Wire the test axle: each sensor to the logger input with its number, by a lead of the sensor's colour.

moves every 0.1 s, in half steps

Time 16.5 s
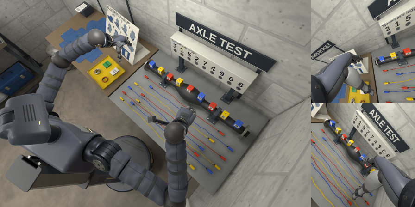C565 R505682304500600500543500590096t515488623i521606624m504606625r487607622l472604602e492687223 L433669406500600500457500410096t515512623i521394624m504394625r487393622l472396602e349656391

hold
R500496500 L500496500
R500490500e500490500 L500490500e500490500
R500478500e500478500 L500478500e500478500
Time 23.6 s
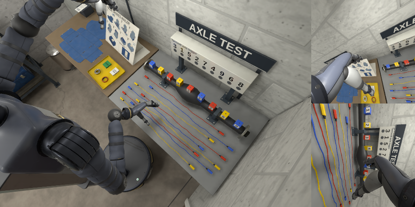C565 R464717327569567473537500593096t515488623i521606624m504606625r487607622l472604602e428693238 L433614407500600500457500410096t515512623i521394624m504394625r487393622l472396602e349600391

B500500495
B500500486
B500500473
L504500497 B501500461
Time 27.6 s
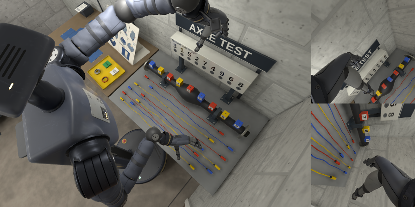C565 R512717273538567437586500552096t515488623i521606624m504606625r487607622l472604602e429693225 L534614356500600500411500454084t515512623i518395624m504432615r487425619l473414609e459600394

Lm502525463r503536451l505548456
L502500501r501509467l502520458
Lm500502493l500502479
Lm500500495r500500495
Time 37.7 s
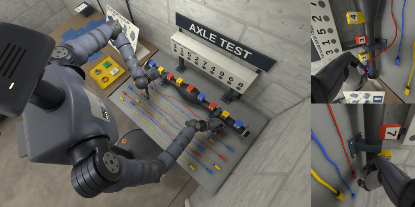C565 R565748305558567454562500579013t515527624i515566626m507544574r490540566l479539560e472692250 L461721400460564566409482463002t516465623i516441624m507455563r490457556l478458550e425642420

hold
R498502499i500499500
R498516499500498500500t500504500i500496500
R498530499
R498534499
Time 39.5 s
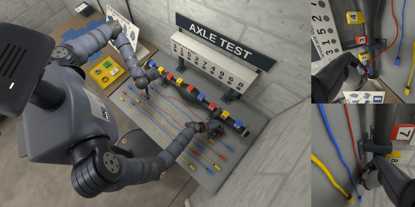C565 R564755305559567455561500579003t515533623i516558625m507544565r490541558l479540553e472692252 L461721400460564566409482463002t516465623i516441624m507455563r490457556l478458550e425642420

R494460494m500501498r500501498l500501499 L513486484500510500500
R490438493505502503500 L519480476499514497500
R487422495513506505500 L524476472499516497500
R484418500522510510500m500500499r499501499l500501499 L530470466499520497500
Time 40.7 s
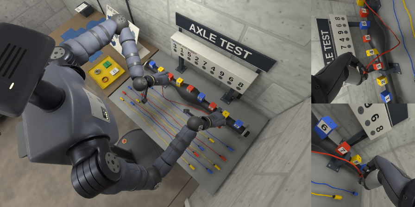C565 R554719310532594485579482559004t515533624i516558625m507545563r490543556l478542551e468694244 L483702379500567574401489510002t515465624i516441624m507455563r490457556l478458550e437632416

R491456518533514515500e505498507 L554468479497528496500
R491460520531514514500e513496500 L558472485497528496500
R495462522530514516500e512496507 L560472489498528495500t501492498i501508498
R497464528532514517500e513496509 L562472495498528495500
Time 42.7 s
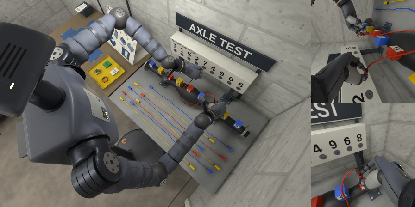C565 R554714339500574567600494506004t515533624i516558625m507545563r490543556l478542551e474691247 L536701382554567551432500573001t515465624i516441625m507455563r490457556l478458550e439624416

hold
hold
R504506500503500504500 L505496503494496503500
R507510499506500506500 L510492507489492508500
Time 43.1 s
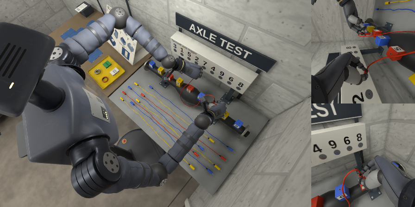C565 R554715339499573568600496506004t515533624i516558625m507545563r490543556l478542551e475691247 L536701383552569550430501572001t515465624i516441625m507455563r490457556l478458550e439624416

R508510498 L511494508492494507500
R504508497 L508498506
R501506498 L504500505
R497506501 L502500505
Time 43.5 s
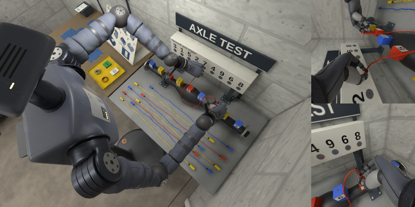C565 R555717339498572569600497506004t515533624i516558625m507545563r490543556l478542551e475691247 L538701384550572549429501571001t515465624i516441625m507455563r490457556l478458550e441622415

R497506501 L502500505
R500506500 L504500505
R500504500
hold
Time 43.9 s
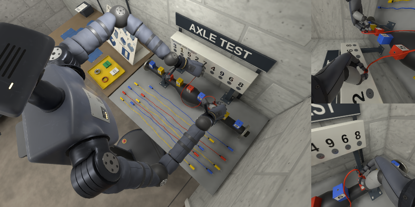C565 R555717339498572569600496506004t516533624i516558625m507545563r490543556l478542551e475691247 L538701385550572549429501571001t515465624i516441625m507455563r490457556l478458550e441622415

L501500503
hold
Rt501509497i501492497 Lt502490497i502510496l500500501
R502508501t501513496i502488496 L503502506t502486496i502514495
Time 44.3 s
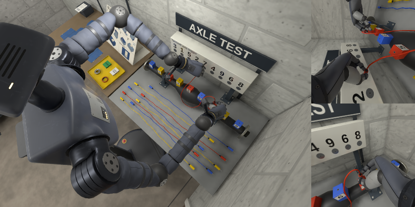C565 R555717339498572569600496506003t516533623i516557625m507545563r490543556l478542551e475691247 L538701385550572549429501571001t516465624i516442625m507455563r490457556l478458551e441622415

R502514501499502502500t501510497i501490497 L506502510t502488496i502511496
R502518501t501512496i502488496 L510502512t501489497i501509497
R499520502t500515496i502486495 L510502515t501487496i502512496l501500500
R501518503t500517495i503484494 L510504515502498501500t500485495i502514495
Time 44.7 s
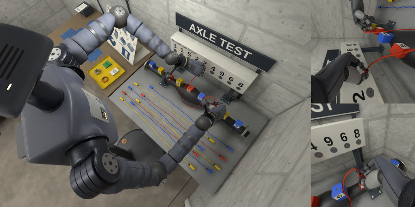C565 R555719339499572569600497505002t517534624i516557625m507545563r490543556l478542551e474691247 L539700386550572549429501571000t517464624i516442625m507455563r490457556l478458551e441622414

Rt500518493i503482492 Lt500483493i503516493
Rt500519493i503480492 Lt500481492i503519492
Rt499519493i502480491 Lt500480491i503520491
Rt499522491i502477489 L503502506t500484494i502515494
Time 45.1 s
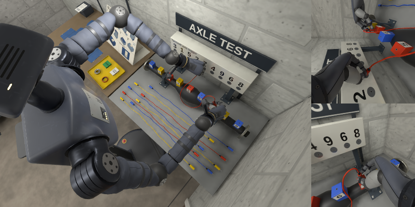C565 R555719339499572569600497505002t518534624i519557625m507545563r490543556l478542551e474691247 L539700387549571550429500570000t515457621i517447623m507455563r490457556l478458551e442621414

R500512500497498501500t500526489i502474487 L498506499t501502501i500501500m500500501r500501501l500501501
R499514497t500526488i503474486 L494506494500500500500t501512503i499490502m500501505r500502503l500502503
R497520496496500503500 L490506490501502498500t501512503i499491502m500501504r500501503l500501502
R495526497 L487508486505504496500
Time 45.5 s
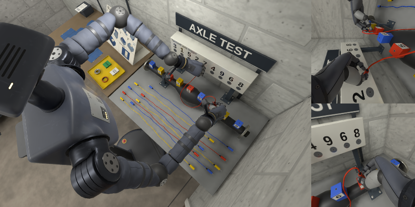C565 R555720338498572569600497506001t518535623i516557624m507545563r490543556l478542551e475691247 L538701385551570550429501571005t516467624i516438625m507456567r490458559l478459553e441622415

R494530499 L488506484506506494500m500500502r500500502l500500502
R496532500495500504500 L490506485506506494500l501503503
R496532500 L496506491t499501500i499499500m500500502r500503504l501502504
Lm500500502r500502504
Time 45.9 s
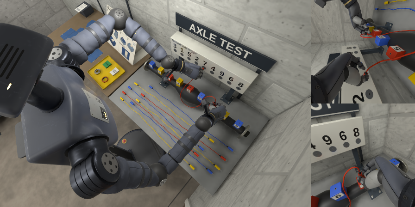C565 R555720338499572569600497505001t520535623i516557624m507545563r490543556l478542551e475691247 L535701383554567551431501573008t515470625i515437625m507456569r490460562l479462557e439626416

L504502502
Lm499500502r500500502l500500502
R496526500t499519492i504480491 Lm499500502r500500502
R497512501499500502500t499507498i501493498 Lm500500502
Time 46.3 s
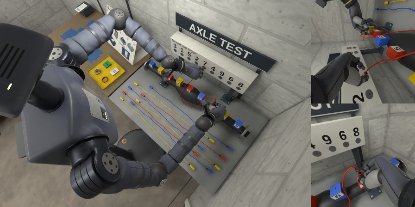C565 R555721338498572569600497505001t521535623i516557624m507545563r490543556l478542551e475691247 L535701383554567551431501573008t515470625i515436625m506457571r490460565l478462559e439626416

R499496502t499499500i500501500 Lm500500502
R498486504498502499500t499498500i500502500 Lm500500502
R497478505497502496500 Lm500500502
R494472506497500496500 Lm500500502
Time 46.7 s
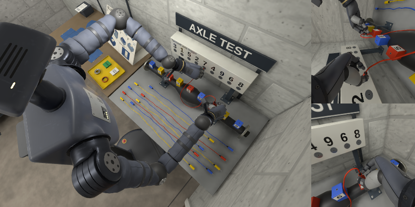C565 R555718339500573568600496504005t520533623i516560625m507545563r490543556l478542551e473692248 L536702383554567551431501573008t515470625i515436625m506457573r490460566l478461559e439625416

R493474505497498496500
R496484503496500498500
Rt498499501i500501500m500499504r500498504l500499503
R502500501500500500500t497498501i499502500m500499505
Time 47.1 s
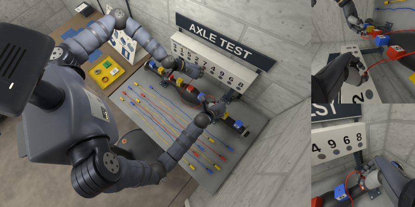C565 R554715339501575567600495505005t519532623i516561624m507544565r490542558l478541552e473692248 L536701383554567551431501573008t515470625i515436625m506457574r490460566l478461559e439625416

Rt496498501i499502501m500499503r500497504l501497504
Rt496501501i500499501m499499508r500499507l501498507 Lt500495500i500504500
R502498501t497503501i500497501 L498504499t500494500i501505500
R504498502501498498500t499504500i501495500 L496506498502500501500t500494500i501505500
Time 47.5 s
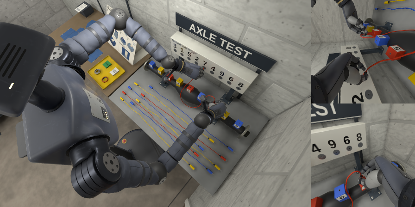C565 R555715339500574567600495505003t515533625i516560626m506543573r490540565l478539559e474691248 L536702383554567551431500573002t515465625i516440626m506457574r490460566l478461559e439626416

R503500504t500505500i501494500m500501502 Lt500494500i501505500
R502504501t500505500i501494500 L502500501t500495500i500505500
R501508498499500502500t500504500i500494500 L506498506t500494500i500505500
R500514496t500501499i500497499 L512494511501498498500t500497499i500503499
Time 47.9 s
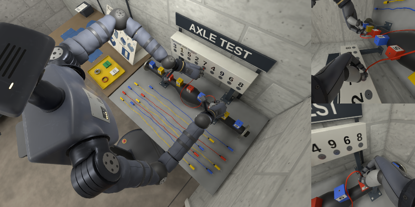C565 R555715339500574567600495506000t516537625i516556627m506544574r490541566l478539560e474691248 L536702383554567551431500573000t516461626i516443626m506457574r490460566l478461559e439626416

R500522496498500504500t500505498i501493497m500500499r500500499l501500499 L516496517t500493497i501507497m500500499r500499499l501499499
R501530498t500510496i502489495m500500497r500500497l501500497 L520498522t499490496i502510496m500500497r500500497l501499497
R500536500495500504500t499512496i502488495 L522500527503496499500t497493497i501508497
R499542502493500505500t498511496i502489496m500500497r500500497l501500497 L525502534m500500497r500500497l500500498
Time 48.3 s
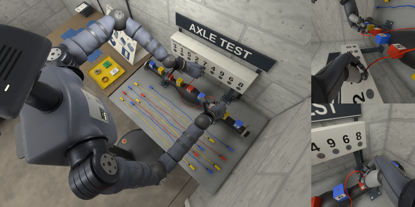C565 R555716339500574567600495506000t518537624i517554625m506544571r490540563l479539557e475691248 L537701384554566552431500572000t518461624i516444625m506457571r490460563l479461557e440625415

R500550504492500507500t499511497m500500497r500500497l501501497 L528504540m500500497l500499498
R502556505t498508498i501491497m500500497 L528506540501496498500
R500550504t497506498i500492497m500500497r500500497l500500498 L527506542t498492498m500500497r500499498
hold
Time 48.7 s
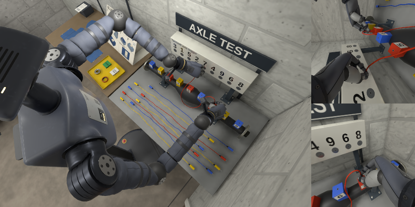C565 R555718339500574567600495506000t519538624i517556626m506544568r490540559l479539554e475691249 L538701385554567551431500572000t519462624i516445625m506456568r490459561l479460555e440626415

R500550504m500500498r500501499l500501499 L528508540
hold
R501548503 L527508539
R501534503494500506500 L519506528503496499500e503494499
R499520502495500504500t498504499i500494498m500500501 L509504516t498494498i501505498
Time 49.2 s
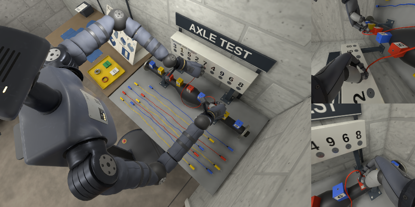C565 R555718339500574567600495506000t518538624i517556625m506544566r490541559l479541553e475691249 L538701385554567552431500572000t518461625i516444625m506456567r490459560l479460555e440625415

R500506500499500502500t499501500i500498500m500500501 L502502505500498500500t499498499i500502499
R500494500500500500500t500499500i500501500m500500499 L493498496500500500500t501501500i500499500
R498492499t501498500i500502500m500500499 L494498494t501503500i500499500
R498492499t501497500i500504500 L494496494t501504500i500498500
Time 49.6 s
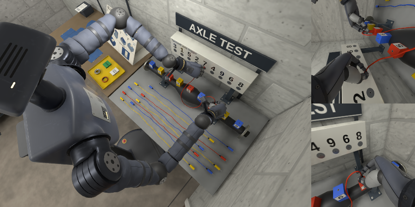C565 R555716339500574567600495506000t518535624i517557626m506544566r490541559l479541553e474692248 L537701384554567552430500572000t519463624i516442625m506456567r490459560l479460555e439624416

R497480489501498498500t501496500i500505500e507496483 L488486489t500505500i499497500
R497464480499498497500t498494500i499508500m500500502r500500502l500499502e511494474 L481472481t498508500i499492500m500500502r500500502l500500502
R498442478495498497500r500500503l500499504 L472456471500496500500i499494500
R496426482488496496500t498496500m500500502r500500504 L466444466500492500500t498505500m500500502
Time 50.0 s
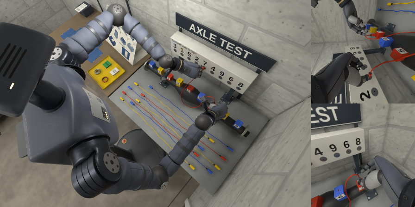C565 R554707335500576565600493507010t517530624i516565626m506544568r490541562l478540556e476691244 L532693380553566553429500571010t517471624i515436625m507456569r490459562l478460556e438621417

R497426476480492491500t498498500m500500502l500499504 L455438462500484500500t498502500i500498500m500500502r500500502l500500502e497458505
R499444468473488488500m500500502r500500502l500500502 L443442463500478500500i500499500m500500502e501464503
R504470459469486486500i499500500m500500502r500500502 L431466472500472500500m500500502r500500502e502488501
R506494451469486486500m500500502l501500501 L425496483500466500500m500500502r500500502l500501501e503510499
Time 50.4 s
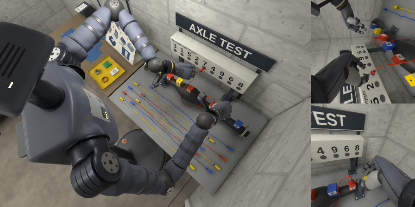C565 R555698327503587549598487517012t515528624i515566626m506544570r490541565l478539559e482686239 L519684373543567561418501558011t515472624i515434625m507457572r490459564l478460558e437614418

R507512449467486485500m500500502r500499501 L424522493499462502500m500500502
R509518450467486485500m500500502r500499501 L428532500500462500500m500500502r500501501
R509524450467486485500m500500502 L428538502500464500500r500501501l501501501
R509524450469488486500m500500502 L428538502500464500500e511544488
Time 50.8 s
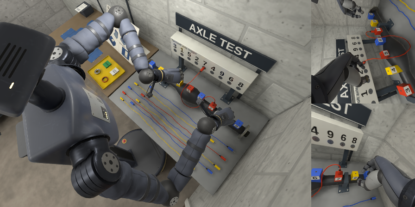C565 R557702315510596528593482531012t515528624i515566626m507544573r490540566l479539560e486683230 L503691373526567569406501534012t515472624i515434625m507457574r490460566l479461559e438623416

R509528450469488486500m500500502 L428538502502464501500
R509532453467486485500 L429540505502462501500
R512534456467486485500 L434544508502462501500
R515536460468486483500 L438548514500464500500
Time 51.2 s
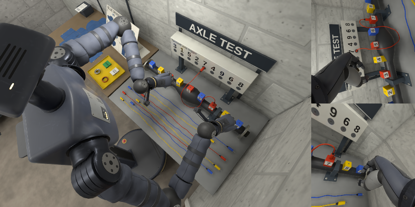C565 R559709305519598506587480544012t515528624i515566626m507543574r490540566l479539560e487680223 L487699375506567574400501507012t515472624i515434625m507457574r490460566l479461560e440634413

R517540464467488485500 L442552519500464500500e494552486
R515544467467488485500 L447556524502464501500e491550486
R519546469467486485500 L455560526502464501500e486552488
R521550470469486486500 L459564530499464502500e480550491
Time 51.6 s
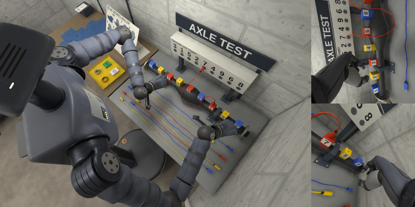C565 R564718297530594485580483557012t515528624i515566626m507543574r490540566l479539560e488678221 L476712380486567573402501481012t515472624i515434625m507457574r490460566l479461560e437645411

R521550473470488484500 L460564533500464500500e477546492
R520550475468488483500 L461564534500464500500e475544491
R519550476467486485500 L461566534500464500500e473544490
R519552476467486485500 L461566534500464500500e472540492
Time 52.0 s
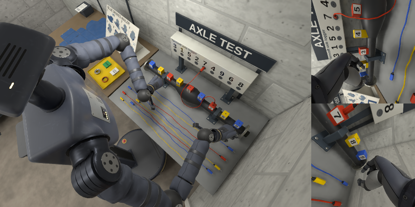C565 R569729290543584467573489568012t515528624i515566626m507543574r490540566l479539560e489678222 L466726387467567567411500455012t515472624i515434625m507457574r490460566l479461560e432654409

R520556475467488485500 L461568534500464500500e473538490
R520558475469488486500 L464570533500466500500e473538490
R519560474474488486500 L466570529500470500500e477536488
R514560478477490488500 L474566523500478500500e483532484
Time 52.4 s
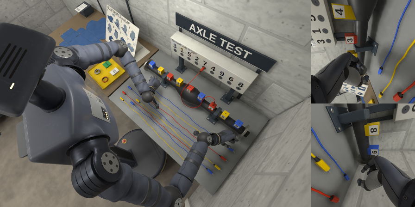C565 R574741284555570455566497575012t515528624i515566626m507543574r490540566l479539560e488680225 L458741393452567557424500435012t515472624i515434625m507457574r490460566l479461560e427663407

R508556486486494492500 L484554512500488500500e491524484
R503544495493496496500 L495542504498494499500e497518485
R501526498 L500522500
hold
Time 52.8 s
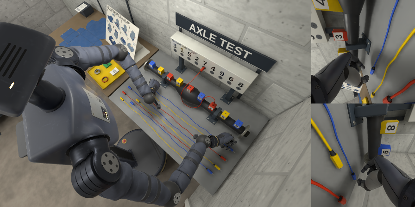C565 R575748283558567453564500577012t515528624i515566626m507543574r490540566l479539560e487682229 L457748394449567555427500432012t515472624i515434625m507457574r490460566l479461560e425667404

hold
hold
R498514495502502501500t500503500i501496500 L502518501500502500500t500496500i500504500
R498530492i501495499 L502534501t500496499i500503499
R497536494t500509498i501489497m500500498r500500498l500500498 L503538499502502501500t500490498i501509498m500500498r500499498l500499498
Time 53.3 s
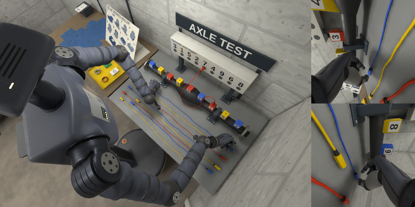C565 R574751282557567453564499577008t515530624i516563625m507544574r490540566l479539560e486682231 L457751394450567555426500433008t516470624i515437625m507457574r490460566l479461560e425668402

R499530497t500501500i500498500m499500500r500500501l500501500 L503530499501502498500t500498500i500502500m499500501r499500500l500499500
R500518500t501506498i501494498m500500499r500500499l500500499 L500518500t500493498i501507498m500500499r500500499l500500499
Rt502512496i502488495m500500497r500500497l500500498 Lt502487496i502513496m500500497r500500497l500500497
Rt502516494i503483493r500500497 Lt503484494i503516494l501500497
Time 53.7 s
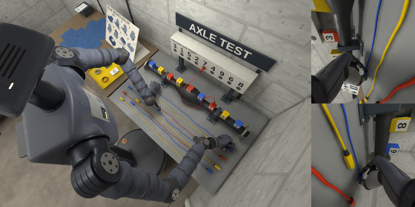C565 R574755282557567453564499577002t515534623i516558624m506544572r490540564l479539558e486683233 L457755394451567556425501433001t515465623i516441624m507457572r490460564l479461558e426670400

R500502500499500502500t501509497i501490497m500500497r500500497l501501497 L500502500t503483494i503516494m500500497r500500497
Rt501504499i501495499m500500497r500500497 Lm500500497r500500497l501499498
Rt501507498i501493498m500500497l501501498 Lm500500497l500500498
Rt502509498i502491497m500500497r500500497l500500498 Lm500500497r500500497l500500498
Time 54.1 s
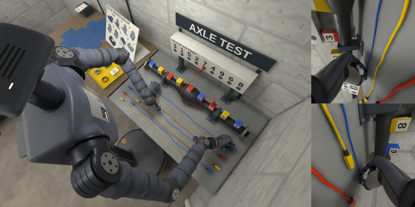C565 R574755282557567452564500577003t515533623i516558624m507544568r491540560l479540555e486683233 L457755394451567556425501433001t515465623i516441624m507456567r490460560l479460554e425670400

R500502500t502511497i502489496m500500497l500500498 Lm500500497r500499497l500500498
Rt502513496i502487495m500500497r500501497l500500498
Rt502515495i502485494m500500497l500501498 Lm500500497l500499498
R500498500t502516495m500501498 L500500500m500499498r499499498
